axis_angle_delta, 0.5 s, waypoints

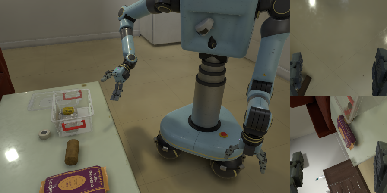R 397 -404 580, 95 -1 -31, -31 21 -93, 104. L 473 241 468, -16 0 -99, 0 100 0, 104. Camera 1190 190 1124, -77 -38 -51, -44 90 -1

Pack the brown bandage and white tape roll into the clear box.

right position: 4.9 0.2 0.8; rotation: 0.88 0.11 -0.47 43.7
left position: 0.0 0.0 0.0
